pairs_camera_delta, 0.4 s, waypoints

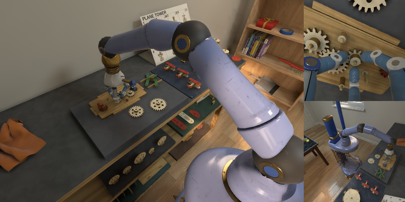R -162 -20 789, -2 71 71, -82 40 -42, 26, tips 0 -21 146, 18 11 146, -18 10 147. Base. Camera 606, 0 -71 -71

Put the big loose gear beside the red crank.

position x=+8 y=-13 z=-20 grip=+1 thumb thumb_x=+0 thumb_y=+1 thumb_z=+0 index index_x=+1 index_y=+0 index_z=+0 middle middle_x=-1 middle_y=+0 middle_z=+0 | base forward=+0 left=+0 turn_left=+0.0
